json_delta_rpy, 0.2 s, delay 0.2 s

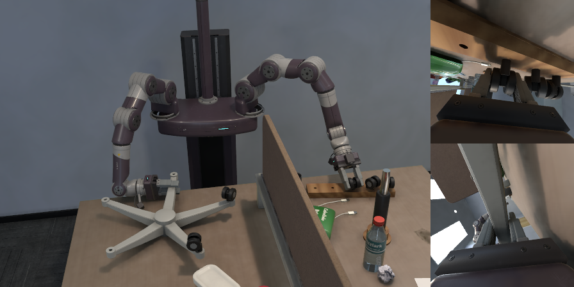R 416 -117 60, 6 100 0, -21 2 -98, 31. L 430 571 57, 74 20 -64, -27 96 0, 46. Base. Camera 2008 120 1146, -87 -4 -49, -2 100 -5

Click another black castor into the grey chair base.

{"right": {"position": {"x": -0.4, "y": 17.0, "z": -0.2}, "rotation": {"roll": 0.0, "pitch": 0.0, "yaw": -4.6}, "grip": 0.22}, "left": {"position": {"x": 0.4, "y": -0.2, "z": 16.2}, "grip": 0.38}}
